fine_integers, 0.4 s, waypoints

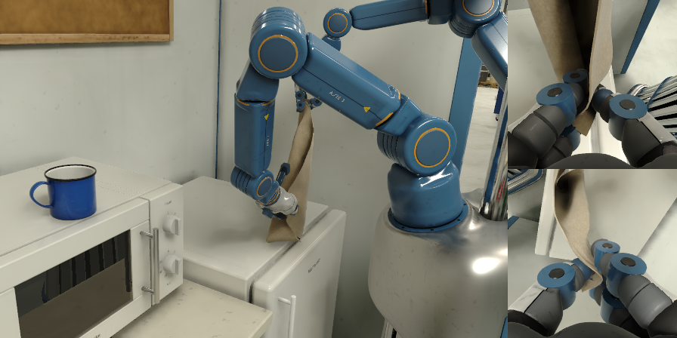R 404 255 1223, 16 23 -96, 42 86 28, 0, tips 0 -6 116, 17 8 119, -20 3 117. L 289 334 977, 56 -58 -59, -73 -68 -2, 0, tips 0 5 115, 17 -8 120, -18 -6 119. Camera -715 722 1426, 91 -27 -31, -27 -96 5
40412,25450,122263,6827,29276,4077,0,0,-555,11577,1663,790,11948,-1954,259,11688,28900,33440,97737,23159,-10162,11922,0,0,497,11546,1742,-810,11965,-1774,-643,11871

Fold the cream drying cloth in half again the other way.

42315,21726,121356,8433,29054,3380,0,0,969,10402,1568,-732,11094,-1548,-755,11044,28234,34445,101205,24652,-11210,9509,32,0,-952,10438,1482,451,11256,-1481,424,11247
